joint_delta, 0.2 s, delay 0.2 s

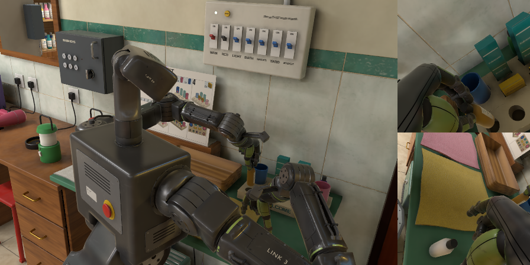R joints 23 74 -10 139 103 -75 -20, 286 -209 969, 0 0 -100, 26 96 0, 72, tips 15 -12 123, 15 105 123, 7 43 74, -10 40 66, -21 39 59. L joints 93 13 -87 104 49 -99 102, 505 -17 997, 15 -4 -99, -96 -25 -13, 13, tips 15 -32 124, 24 -59 125, 6 -60 126, -10 -43 56, -22 -42 51. Torso joints 383. Base. Camera -384 -651 1559, 65 66 -39, 72 -69 4

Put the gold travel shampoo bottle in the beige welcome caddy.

R499500501501500501500501t500500500i500500500m500500500r500500500l500500500 L485494488500483503511488t500487496i499504499m499509496r500500500l500500500 B500500500
